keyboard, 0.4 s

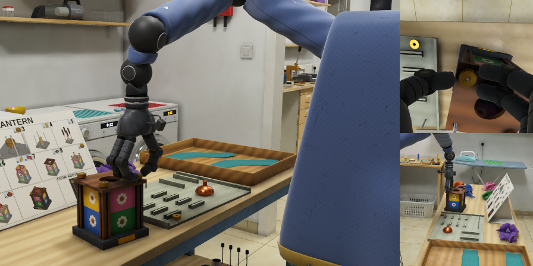R -151 349 1208, 1 100 -1, -60 0 -80, 28, tips 0 -26 159, 15 25 160, -15 25 160. Camera 506, 0 19 98, 100 -2 0

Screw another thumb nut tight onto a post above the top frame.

> a1 s1 q42 x1
